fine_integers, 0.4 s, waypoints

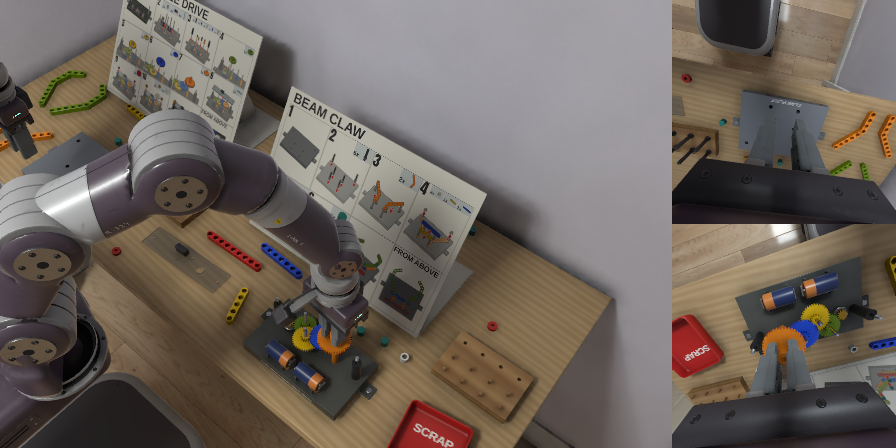R 381 -410 118, -1 1 -100, 11 99 1, 13. L 291 299 156, 0 0 -100, -1 100 0, 23. Base. Camera -15 -738 1029, 49 40 -78, 64 -77 0
38131,-41023,11768,-1722,-31301,-111,1317,29115,29917,15610,91,-31394,64,2324,0,0,0

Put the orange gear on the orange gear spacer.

38149,-41015,10865,-1718,-31389,-5,50,29075,29959,15605,89,-31399,72,2324,-20,-17,1
